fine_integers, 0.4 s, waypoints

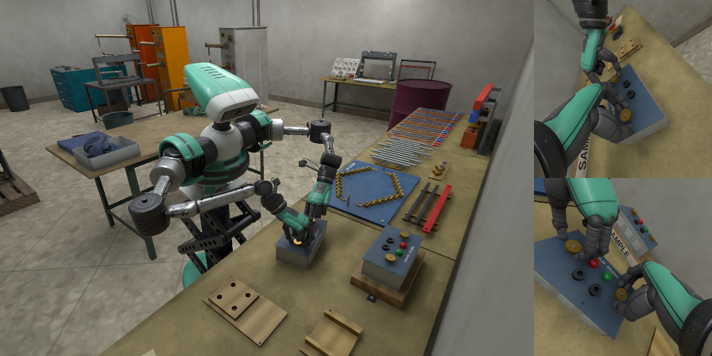R 543 -127 80, 8 -2 -100, 91 41 6, 27, tips 15 25 123, 23 68 125, 6 67 124, -10 43 56, -22 42 51. L 516 4 82, 2 -9 -100, -18 98 -9, 34, tips 15 -22 124, 24 -71 125, 6 -71 125, -10 -41 63, -21 -39 56. Base. Camera 936 -762 721, -56 68 -48, 78 63 -1
54280,-12665,7997,16596,25767,384,2727,1488,2534,12273,2292,6805,12474,597,6717,12445,-981,4312,5585,-2203,4150,5125,51607,361,8234,-2869,31094,-1387,3370,1508,-2190,12440,2383,-7056,12539,592,-7065,12507,-965,-4098,6260,-2140,-3880,5603,0,0,0

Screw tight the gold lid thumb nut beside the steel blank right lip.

54393,-12945,7778,16475,26178,1080,2719,1246,2498,12370,2266,6820,12475,595,6725,12442,-990,4335,5569,-2164,4136,5156,51627,429,8215,-4470,30875,-1481,3249,1508,-2284,12437,2383,-7050,12540,591,-7043,12503,-963,-4050,6585,-2138,-3860,5982,2,-1,1
